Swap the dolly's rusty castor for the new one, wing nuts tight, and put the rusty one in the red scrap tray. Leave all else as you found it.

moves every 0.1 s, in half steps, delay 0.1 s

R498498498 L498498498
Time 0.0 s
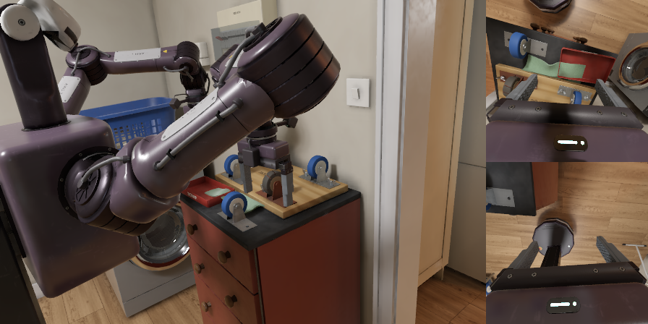C519 R505584423500600500568500427110e511509350 L460577521500600500432500573110e387504505

R498496498 L498496498
R498490498e501490504 L498490498e506492499
R498480498e501480506 L498480498e506482501
R498470498e501470506 L498470498e506472501
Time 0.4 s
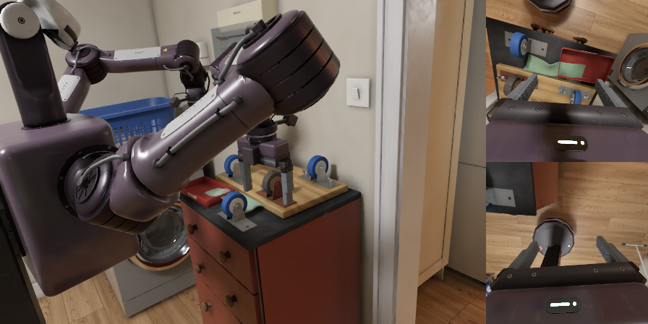C519 R505582423500600500568500427110e511508350 L460575521500600500432500573110e387503505

R498462498e501464506 L498462498e506464499
R498454498e501458504 L498454498e506460499
R498448498e499456504 L498448498e508456497
R498450500e499456504 L498450498e508458497
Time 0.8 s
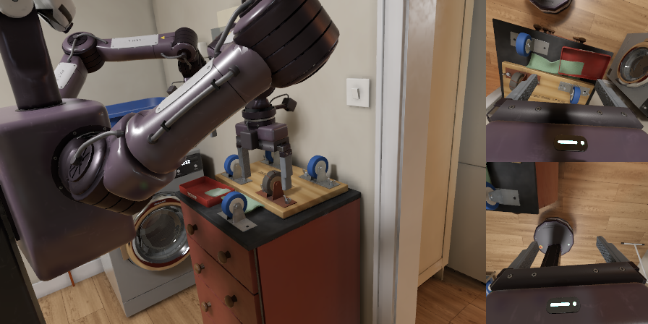C519 R505573423500600500568500427110e511500350 L460566521500600500432500573110e387495505

R498458500e501458506 L498458498e508462499
R498460498e501460506 L498462498e506462501
R498460498e501460504 L498460498e506460499
R498458498e501460504 L498458498e506462499
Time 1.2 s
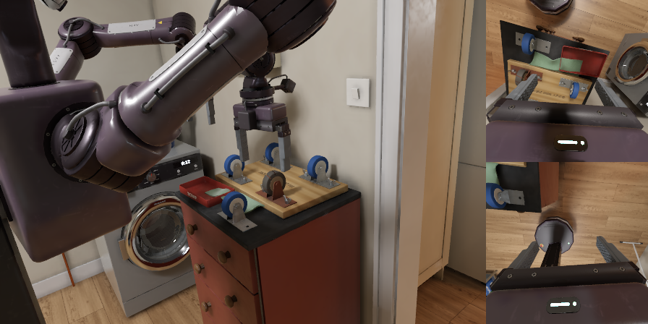C519 R505563423500600500568500427110e511491350 L460557521500600500432500573110e387486504

R498460498e501460506 L498460498e506462501
R498458498e501458506 L498458498e506460501
R498456498e501458506 L498456498e506460499
R498458498e501460506 L498458498e506462499
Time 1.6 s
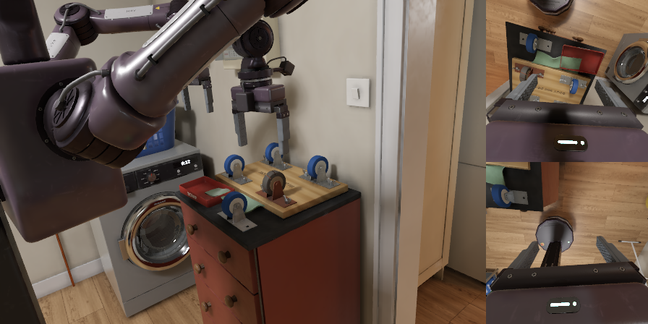C519 R505554423500600500568500427110e511482350 L460547521500600500432500573110e387477504

R498458498e501460506 L496458499e506462499
R498460498e501460506 L496460499e506462499
R498460498e501460506 L498460498e508462499
R498460498e501460506 L498460498e508462499
